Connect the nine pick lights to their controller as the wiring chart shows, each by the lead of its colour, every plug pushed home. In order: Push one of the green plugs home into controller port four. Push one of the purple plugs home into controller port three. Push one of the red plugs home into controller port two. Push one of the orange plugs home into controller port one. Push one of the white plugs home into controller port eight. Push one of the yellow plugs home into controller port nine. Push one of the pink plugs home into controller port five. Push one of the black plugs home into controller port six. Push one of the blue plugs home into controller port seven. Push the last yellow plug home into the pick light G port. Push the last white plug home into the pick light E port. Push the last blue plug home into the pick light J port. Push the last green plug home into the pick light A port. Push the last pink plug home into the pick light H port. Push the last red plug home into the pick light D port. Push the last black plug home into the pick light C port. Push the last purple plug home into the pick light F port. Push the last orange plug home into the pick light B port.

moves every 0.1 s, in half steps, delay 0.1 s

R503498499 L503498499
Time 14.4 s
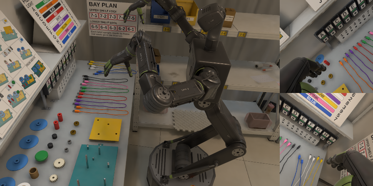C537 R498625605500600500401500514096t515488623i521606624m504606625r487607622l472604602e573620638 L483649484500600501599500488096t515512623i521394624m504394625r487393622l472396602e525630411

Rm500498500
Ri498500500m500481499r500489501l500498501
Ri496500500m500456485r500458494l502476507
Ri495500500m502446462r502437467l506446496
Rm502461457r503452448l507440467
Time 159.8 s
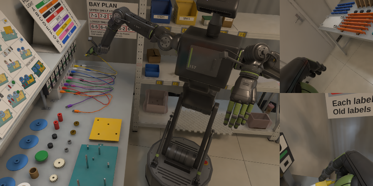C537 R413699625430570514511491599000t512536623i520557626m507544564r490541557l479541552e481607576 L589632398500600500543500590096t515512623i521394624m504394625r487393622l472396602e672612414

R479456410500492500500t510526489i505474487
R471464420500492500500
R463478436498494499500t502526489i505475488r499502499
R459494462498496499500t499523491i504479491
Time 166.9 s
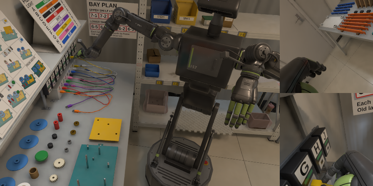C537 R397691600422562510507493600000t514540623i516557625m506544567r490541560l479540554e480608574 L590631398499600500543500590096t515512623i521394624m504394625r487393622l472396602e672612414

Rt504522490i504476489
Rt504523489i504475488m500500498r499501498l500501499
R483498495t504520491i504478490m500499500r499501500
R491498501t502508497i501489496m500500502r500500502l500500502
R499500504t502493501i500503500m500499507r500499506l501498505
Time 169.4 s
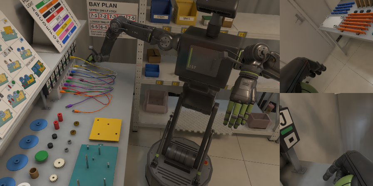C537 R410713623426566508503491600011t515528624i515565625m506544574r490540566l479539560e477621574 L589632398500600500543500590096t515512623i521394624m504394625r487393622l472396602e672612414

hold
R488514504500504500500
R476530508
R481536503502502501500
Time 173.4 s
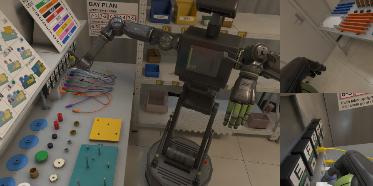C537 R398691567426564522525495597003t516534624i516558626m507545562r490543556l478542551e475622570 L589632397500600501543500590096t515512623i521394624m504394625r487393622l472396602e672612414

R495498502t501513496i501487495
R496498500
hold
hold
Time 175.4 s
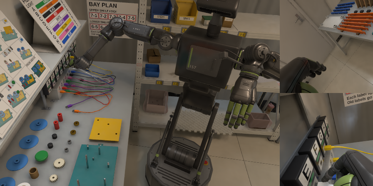C537 R394691567424562519522497598001t514535624i516558625m507545563r490543556l478542551e475622570 L589632397500600500543500590096t515512623i521394624m504394625r487393622l472396602e672612414

R497500501t501499500i501501500
R499502502t501497500i500502500
R504502501t501496500i500502500
R516500502502488501500
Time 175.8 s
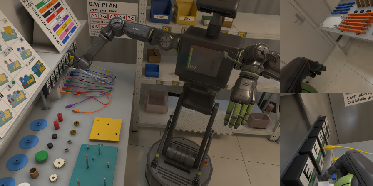C537 R393691567423562518521497598005t514533624i517560626m507545563r490543556l478542551e475623570 L589632398500600500543500590096t515512623i521394624m504394625r487393622l472396602e672612414

R529498503504474501500t500499500
R526496504504478501500
Ri499501499m500499502r500499502l500499501
Rm500499505r500500503l501498503
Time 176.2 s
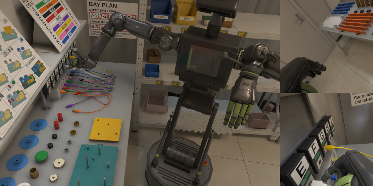C537 R397691567421561509508495600007t515531624i517561626m507545563r490543556l478542551e477616571 L589632398500600500543500590096t515512623i521394624m504394625r487393622l472396602e672612414

Ri499501500m500499507r500498505l500498505
Rm500500505r500499503
Rm500501504r500497504
Rm500500502r500498504l501500502
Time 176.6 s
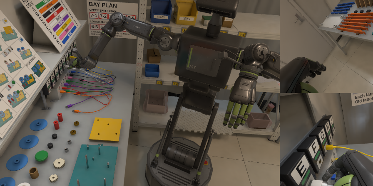C537 R397692567421561509508495600007t515531624i516563626m507544570r490541561l478539556e477616571 L589632397500600500543500590096t515512623i521394624m504394625r487393622l472396602e672612414

R506496500m500500502
Rt500504501i500495500m500499503r500501503l501500503
hold
Rt500504500i500494500
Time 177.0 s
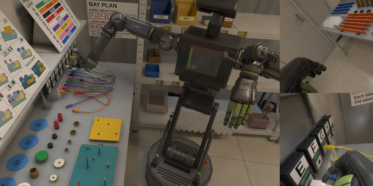C537 R397692567421561509508495600004t515533625i516560626m507544574r490540565l479539559e477615571 L589632398500600500543500590096t515512623i521394624m504394625r487393622l472396602e672612414

Rt500506500i500499500
Rt501506498i501495498
R502496501t501508497i501491497m500500498r500500498l500500499
R498496499t501508497i502489497l500500498
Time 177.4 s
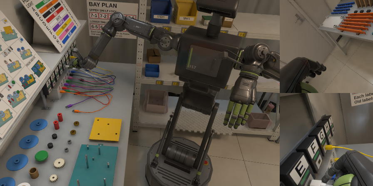C537 R398692567421561509508495600000t515537625i516558626m507543574r490540566l479539559e477615571 L589632398500600500543500590096t515512623i521394624m504394625r487393622l472396602e672612414

R488496497m500500497r500500498
R479496494t502508498r500500498
R473496492t502506498l500500499
R472496494499498502500t502506499
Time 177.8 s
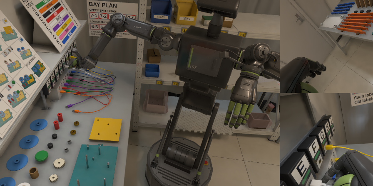C537 R396691567422561510509495599000t514538624i516557626m507544571r490540563l479539557e476617571 L590632398499600500543500590096t515512623i521394624m504394625r487393622l472396602e672612414

R479498494
hold
hold
R489500500i501491497
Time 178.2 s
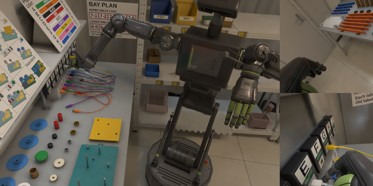C537 R396691567422562510509495599000t513539624i516559626m507544571r490540563l478539557e476618571 L590631398499600500543500590096t515512623i521394624m504394625r487393622l472396602e672612414

R497498503t501502499i501496499
R499498504t500499500i500501500
R501498503t500497500i500503500
R504494501t500495500i500505500
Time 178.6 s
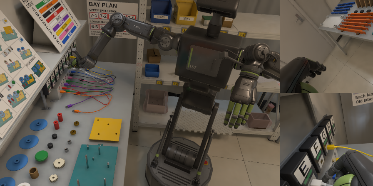C537 R396691567421561509508495600000t513538624i515560626m507544571r490540563l478539557e476616571 L589632398500600500543500590096t515512623i521394624m504394625r487393622l472396602e672612414

R511490500t500491500i499508499m500500501r500500501l500500501
R528484500t501493500i499506499m500500502r500500502l500500502
R542478502i499502500
R550474509501500498500i500499500m499500502r500500502
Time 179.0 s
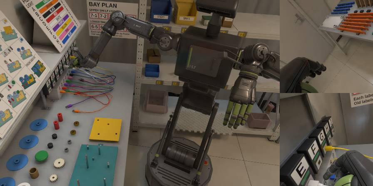C537 R400689566421561509508495600010t514530624i515567625m507544573r490540564l478539558e477613572 L589632397500600500543500590096t515512623i521394624m504394625r487393622l472396602e672612414

R554476521501502498500i500498500l501500501
R551486552501504496500e522456515
R541500581
R536508596500502496500t501499501
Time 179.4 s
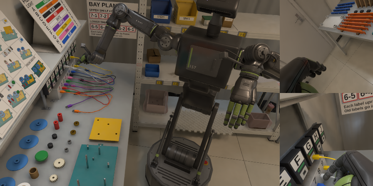C537 R410686575423562511509494599010t514529624i515566625m506543574r490540566l479539559e481603574 L589632397500600501543500590096t515512623i521394624m504394625r487393622l472396602e672612414

R534512599500504494500
R534514599
R534516599501502496500
R535520597502504494500
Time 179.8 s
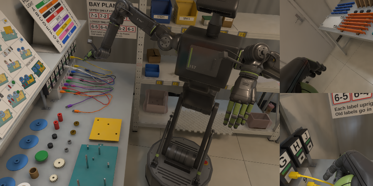C537 R417690596425565512510494599011t515528625i515566625m506543574r490540566l479539559e484597575 L589632398500600500543500590096t515512623i521394624m504394625r487393622l472396602e672612414

R532524594500504494500
R532528594500504494500
R528532586
R519544546501502496500
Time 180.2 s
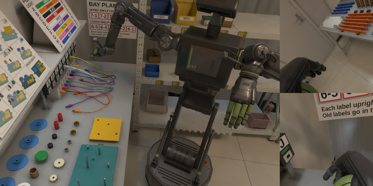C537 R424696617428568514512493599011t515528625i515566625m506543574r490540566l479539559e484598576 L589632398500600500543500590096t515512623i521394624m504394625r487393622l472396602e672612414

R504552500501504496500
R493554467501504496500
R489550453501502496500
R489544453501502496500
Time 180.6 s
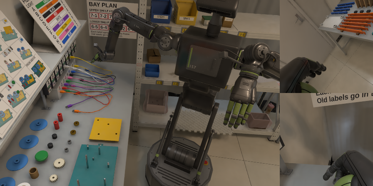C537 R424708617430570515514492599011t515528625i515566625m506543574r490540566l479539559e480608576 L589632398500600500543500590096t515512623i521394624m504394625r487393622l472396602e672612414

R491534462
R498518478
hold
hold
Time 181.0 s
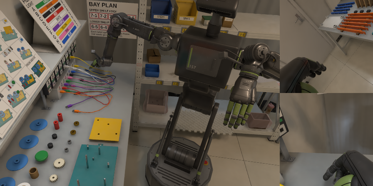C537 R422715610431570517514491599011t515528625i515566625m506543574r490540566l479539559e478615574 L589632398500600500543500590096t515512623i521394624m504394625r487393622l472396602e672612414

hold
R483508495502490501500
R465520491502480501500
R475530492501484503500
R493530497t500506500i501495500
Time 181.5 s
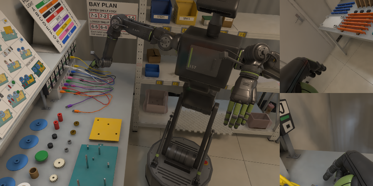C537 R418717609430570512507490599011t515528625i515566625m506543574r490540566l479539559e477618574 L589632398500600500543500590096t515512623i521394624m504394625r487393622l472396602e672612414

R502518501500500500500
R504506501t499506500i500495500
Rt497506499i500495500
Rt497504500i500499500
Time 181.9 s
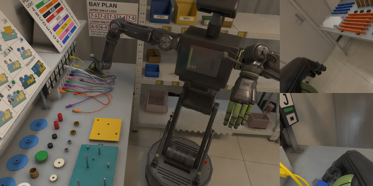C537 R417721608429569510505490599004t518533625i516561626m506543574r490540566l479539559e477623573 L589632397500600500543500590096t515512623i521394624m504394625r487393622l472396602e672612414

Rt498512496i502489496m500500499r500500499l500500499
Rt499522492i503479492m500500497r500500497l500500497
Rt500529487i505472487
Rm500500497r500500497l501500497
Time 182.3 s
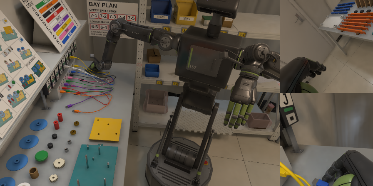C537 R417721608429569510505490599001t518536625i516559625m506544573r490540565l479539558e476623573 L589632398500600500543500590096t515512623i521394624m504394625r487393622l472396602e672612414

R506492513500498500500i505473488m500500497r500500497
R511476532500494500500m500500497r500500497l501501498
R511456549500492500500t500524490i504476490m500500497r500500497l500500498
R509440555501490498500t500516494i502483493m500500497r500500497l500500498
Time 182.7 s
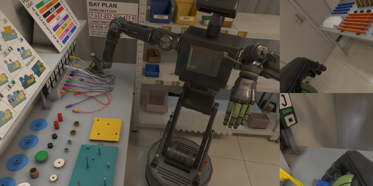C537 R418719612429570509503490599000t516537624i516560626m506544569r490540561l479540555e477621573 L589632398500600500543500590096t515512623i521394624m504394625r487393622l472396602e672612414

R505444547501492498500t500512496i501486495m500500497l500500498
R502464529500494500500m500500497r500501498l500501498
R501480513m500500497
R498482510500498500500r499501499l500501499
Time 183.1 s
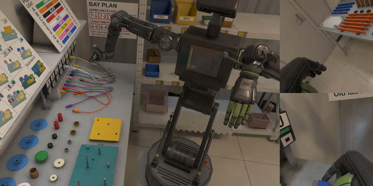C537 R418710621429570504496490599001t515536624i515560626m506544565r491540558l479540552e479613574 L589632398500600500543500590096t515512623i521394624m504394625r487393622l472396602e672612414

R498484510m500501498r499501499l500501499
R496482509500498500500e509488510
R493476506502496501500e520486527
R493476506501496503500r500502499e533490547
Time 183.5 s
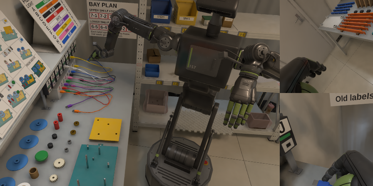C537 R417706623429570503495490599001t515536624i515560626m506545563r490541557l478541551e480610575 L589632398500600500543500590096t515512623i521394624m504394625r487393622l472396602e672612414

R501486509500498500500e543498560
R500486511498498499500e546500559
R498484510498496499500e544502552
R494476515500494500500e549504551
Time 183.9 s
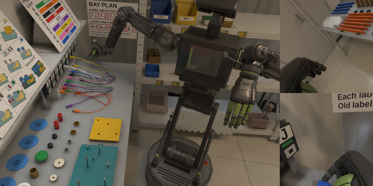C537 R416703625429570502493490599001t515536624i515560626m506545562r490543556l478541551e488609587 L589631398500600500543500590096t515512623i521394624m504394625r487393622l472396602e672612414

R481452527500492500500e545492539
R464434537500490500500e528480517
R449442532500490500500
R443466520500492500500
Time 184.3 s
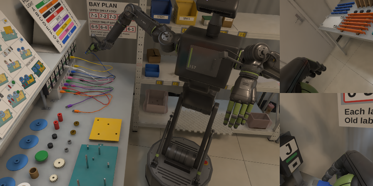C537 R412694631429571498487490599001t515536624i515560626m506545562r490543556l478541551e497607595 L589631398500600500543500590096t515512623i521394624m504394625r487393622l472396602e672612414

R450492506t502514495i503485495
R465502501t502517494i503482494
hold
R500496500t502513496i502486495
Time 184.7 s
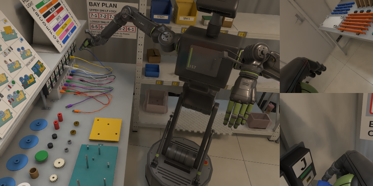C537 R401691633430571495484490598001t515537624i516560626m506545562r490543556l478541551e492610591 L589632398500600500543500590096t515512623i521394624m504394625r487393622l472396602e672612414

hold
hold
hold
hold
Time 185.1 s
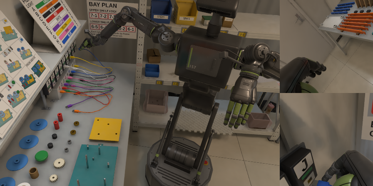C537 R401690633429571496484490598001t515536625i516560626m506545562r490543556l478541551e491610591 L589632398500600500543500590096t515512623i521394624m504394625r487393622l472396602e672612414

hold
hold
hold
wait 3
R503500499497508503500
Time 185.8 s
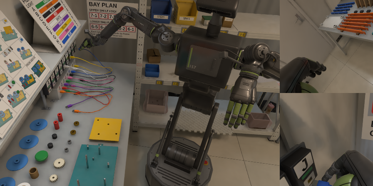C537 R401691633429571496484490598001t515536625i516560626m506545562r490543556l478541551e491610591 L589632398500600500543500590096t515512623i521394624m504394625r487393622l472396602e672612414

R503500499491514507500
R501500496490516509500
R500500496490516509500
R500502496490516509500
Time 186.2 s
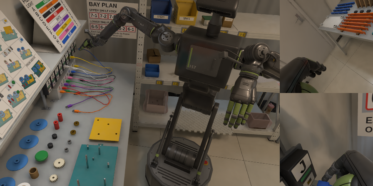C537 R401691633426567498493495600001t515536625i516560626m506545562r490543556l478541551e491611590 L589632398500600500543500590096t515512623i521394624m504394625r487393622l472396602e672612414

R500500496490516509500
R497498497
R496498500499504502500
R497496501
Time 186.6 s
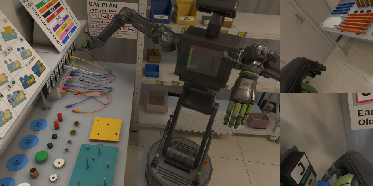C537 R400691633422563502503501600001t515536625i516560626m506545562r490543556l478541551e489612589 L589632398500600500543500590096t515512623i521394624m504394625r487393622l472396602e672612414

R500496500
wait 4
R501498498
hold
hold
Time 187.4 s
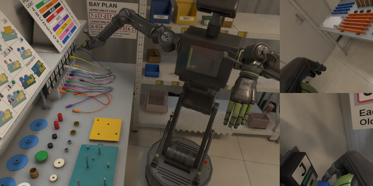C537 R399692633422563502504501600001t515536625i516560626m506545562r490543556l478541551e489612588 L589632398500600500543500590096t515512623i521394624m504394625r487393622l472396602e672612414

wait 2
R500496500500498500500
R496496500
R492496499
R490494498
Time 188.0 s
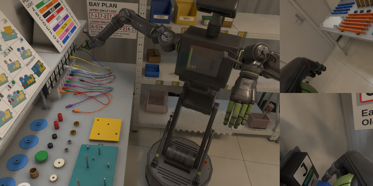C537 R398691633422563502503501600001t515536625i516560626m506545562r490543556l478541551e488613588 L589632398500600500543500590096t515512623i521394624m504394625r487393622l472396602e672612414

R487492499
Rt503517494i502484494
Rt505520493i503481493
Rt505522492i504479492
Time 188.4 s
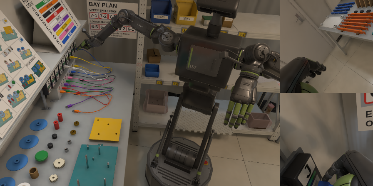C537 R396691633422563502503501600001t514536624i516560626m506545562r490543556l478541551e487613587 L589632398500600500543500590096t515512623i521394624m504394625r487393622l472396602e672612414

Rt505524490i504476490
Rt505526488i504474488
Rt505527488i503472487
R497496497
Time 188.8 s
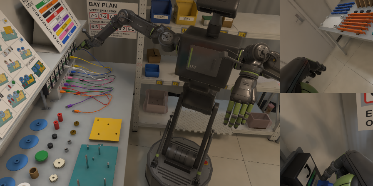C537 R396691633422563502503501600000t515538624i518560626m506545562r490543556l478541551e487614587 L589631398500600500543500590096t515512623i521394624m504394625r487393622l472396602e672612414

R493498495t506531485i505467484
R487498495i507468484
R490500494t504515494i503484494
R495502496t501499500i500500499
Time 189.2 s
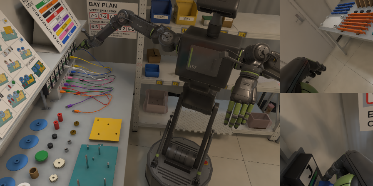C537 R396690633422563502503501600000t513538624i515560626m506545562r490543556l478541551e486614586 L589631398499600500543500590096t515512623i521394624m504394625r487393622l472396602e672612414

R499502497500500500500t501497500i500502500
R503502499t501495500i500503500
R514500501504502501500i500502500
R530500501511508504500
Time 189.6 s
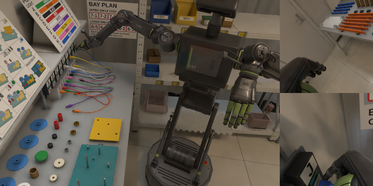C537 R395691633422563502503500600005t514534624i516564626m506545562r490543556l478541551e486614586 L589632398500600500543500590096t515512623i521394624m504394625r487393622l472396602e672612414

R528498500511508504500t500498501i499499500m500500502r500499502l500499502
Ri500499500m500497504r500497503l500498505
Rt501499500m500500505r500499505l500499504
Rm500500504r500499503
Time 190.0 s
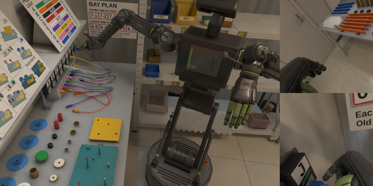C537 R400691633421561509507495600007t514531625i515564626m506543565r490541558l478540554e487613587 L589632398500600500543500590096t515512623i521394624m504394625r487393622l472396602e672612414

R503498499i500499500m500500507r500500502l501500502
Rr500500502
R505498498m500500505r500500502l500500502
Ri500497499r500499505l500499503
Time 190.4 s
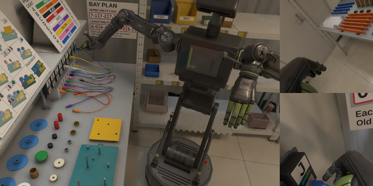C537 R400692633421561509507495600007t515531624i516563626m506543572r490541562l479540557e487613587 L589632398500600500543500590096t515512623i521394624m504394625r487393622l472396602e672612414

R504498500t500504500i500493499r500499504
Ri500494500
Rt500504500
Rt500501500i500501500
